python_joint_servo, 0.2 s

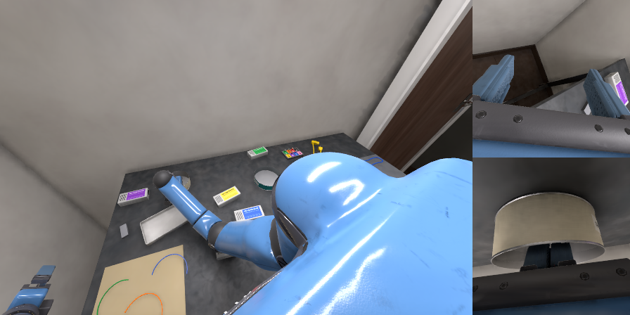R joints -6 28 83 -21 -85 36, 694 -229 21, 47 -31 -83, 55 84 0, 8. L joints 6 0 135 0 -80 -146, 549 263 130, 81 8 -58, 40 -79 45, 94. Torso joints 560. Base. Head -46 41. Camera 88 -61 694, 52 -54 -66, -72 -69 0
right.servo_j([-0.108, 0.495, 1.457, -0.366, -1.479, 0.631])
right.gripper.move(0.008)
left.servo_j([0.102, 0.001, 2.351, 0.002, -1.397, -2.553])
left.gripper.move(0.094)
torso.move(0.560)
base.move(0.000, 0.000, 0.000)
head.move(-0.808, 0.722)

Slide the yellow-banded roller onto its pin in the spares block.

right.servo_j([-0.098, 0.518, 1.473, -0.338, -1.540, 0.609])
right.gripper.move(0.000)
head.move(-0.807, 0.722)
